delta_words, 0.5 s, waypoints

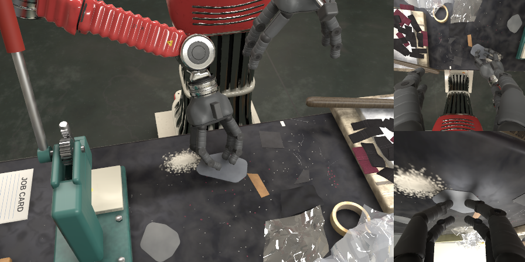R 45 656 495, 23 83 -50, 90 1 43, 21, tips 18 -19 147, 18 18 146, -18 17 147, -18 -17 147. L 161 406 543, 0 100 0, -98 0 -18, 126, tips 18 74 147, 18 -74 147, -18 -74 147, -18 74 147. Camera 682, -1 75 66, 100 1 0

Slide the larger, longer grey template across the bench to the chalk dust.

R right 22 down 8 away 34 tipaway 1 open 5t501501499i500505502m500500500r500500500 L near 1
